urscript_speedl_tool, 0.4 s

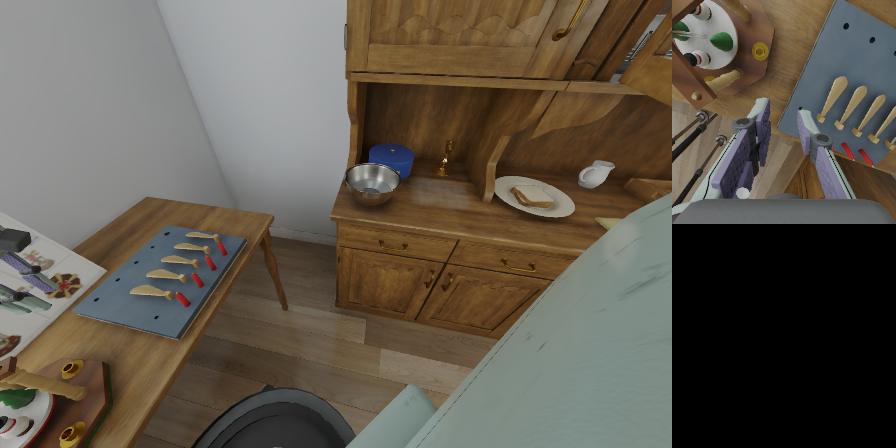R -529 359 204, 0 100 0, -18 0 98, 28. Base. Head -35 43. Camera 597, 0 68 73, 100 0 0

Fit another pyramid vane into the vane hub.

speedl(in_tool([-0.110, 0.130, 0.165, 0.01, -0.01, 0.44]), a=5)
rq_move(195)
set_base([0.000, 0.000, 0.000])
set_head([0.00, 0.00])
